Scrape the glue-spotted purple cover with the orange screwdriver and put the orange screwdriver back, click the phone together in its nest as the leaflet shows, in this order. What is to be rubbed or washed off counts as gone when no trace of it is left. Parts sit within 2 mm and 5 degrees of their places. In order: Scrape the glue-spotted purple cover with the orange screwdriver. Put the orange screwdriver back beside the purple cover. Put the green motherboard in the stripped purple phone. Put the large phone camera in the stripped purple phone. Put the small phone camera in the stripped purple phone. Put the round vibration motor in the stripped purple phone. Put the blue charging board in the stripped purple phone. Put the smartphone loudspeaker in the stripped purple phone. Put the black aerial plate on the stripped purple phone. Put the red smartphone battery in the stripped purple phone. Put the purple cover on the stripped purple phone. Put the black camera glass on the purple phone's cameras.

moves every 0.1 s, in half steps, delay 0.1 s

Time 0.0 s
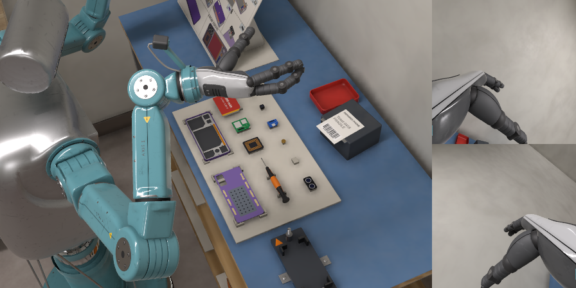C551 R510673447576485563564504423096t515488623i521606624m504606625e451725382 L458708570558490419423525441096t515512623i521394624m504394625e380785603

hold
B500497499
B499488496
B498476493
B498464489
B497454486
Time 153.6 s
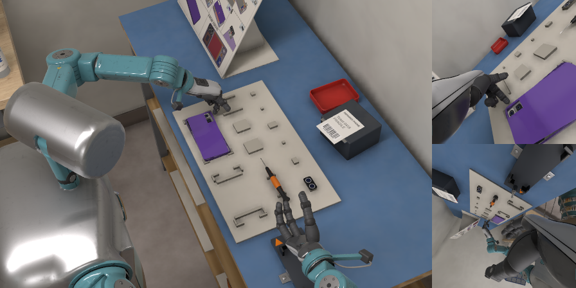C551 R518768432481458589459585532076t515501624i524592625m507592625e486789335 L471815542500600500407500463000t551413590i515441627m506456574e377772551

L494500499t480542490
L493500497t478544488
L493500497t477543489i497507498
Lt477542491
L497500499t476541491i498509498
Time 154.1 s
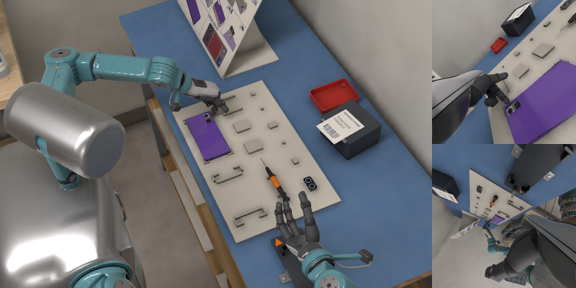C551 R518768432481458589459585532076t515501624i524592625m507592625e486789335 L469815542500600500407500463000t551413590i515441627m506456574e375770551

L499496498t474543490i499509498
L500492500t475541491i500511497
L503486501t474541491i500509498
L503484501t472542491
L503488501t473540492i500508498
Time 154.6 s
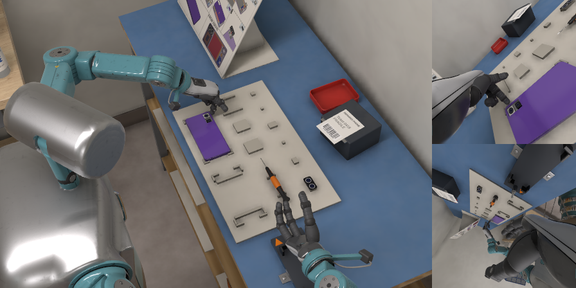C551 R518768432481458589459585532076t515501624i524592625m507592625e486789335 L469813542500600500407500463000t551413590i515441627m506456574e376770551

Lt473540492i501509498
Lt473540492
Lt471542491
Lt472542490i500509498
L499498496t474541491
L496494488t475540491i499509498
L495492472t476541490
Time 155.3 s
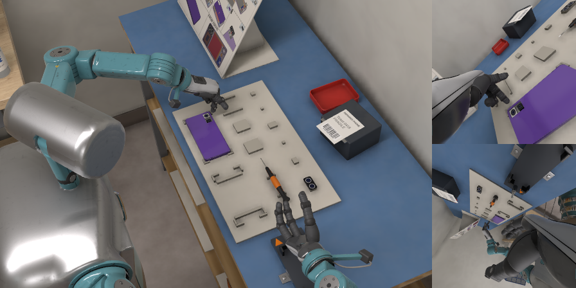C551 R518768432481458589459585532076t515501624i524592625m507592625e486789335 L469812541500600500407500463000t551413591i515440627m506456574e376770551

L491494455t475542490i498508498
L487496436t477541490
L484498421t477541490i497507498
L484500414t477543489
L484500414t479541490
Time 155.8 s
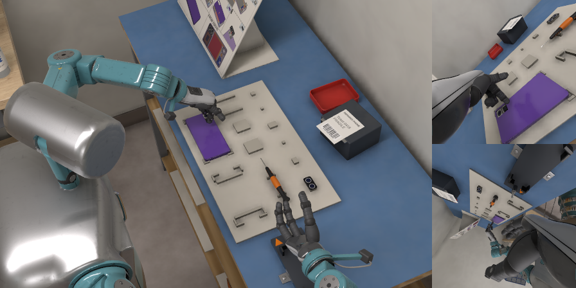C551 R518768432481458589459585532076t515501624i524592625m507592625e486789335 L467810528501600500407501463000t552413590i515441627m506456574e378773550

L486502420t479542490i496508498
L489504432t480541490
L493504459499500503500t478543489
Lt478543489
Lt479541490
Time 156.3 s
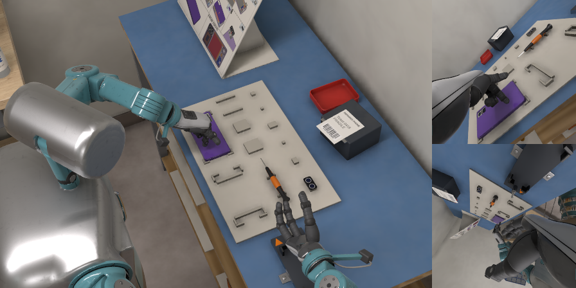C551 R519768432481458589459585532076t515501624i524592625m507592625e486789335 L464811509500600500407500463000t552413590i515440627m506456574e387783546

Lt480541490
Lt478543488
L499500498500508500500t479542490
L498502497499520498500t479541490
L495502496500536500500t478543489i496507498
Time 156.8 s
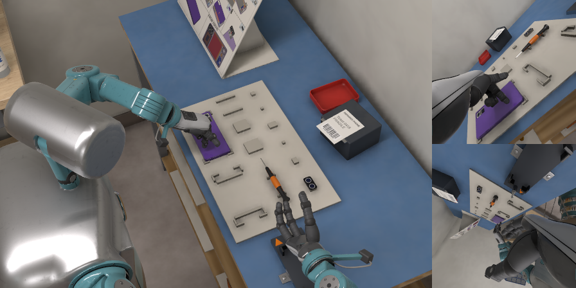C551 R519768432481458589459585532076t515501624i524592625m507592625e486789335 L463811509500600500405500469000t552413590i515440627m506456574e385782547

L492504496500548500500t479541490
L492502496500556500500t480542489i496508498
L491502494497558499500t478543489
L491502494497556499500t478543489
L492504496499554498500t478543489
